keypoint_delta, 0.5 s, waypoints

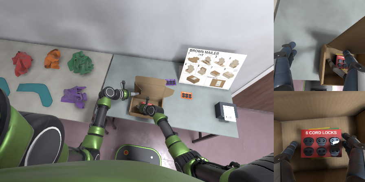R 72 985 374, 11 90 42, 98 -4 -17, 121, tips 0 -70 145, 12 68 147, -12 68 146. L -66 861 438, 15 85 50, 99 -9 -14, 126, tips 0 74 145, 12 -70 147, -12 -70 147. Base. Camera 1785, 0 88 47, 100 0 0

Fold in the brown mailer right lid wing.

R501511498516501495486500501t500503502i500499500m500493502 L443488481501511465514512485t500497501i500500500m500500500 B500500500
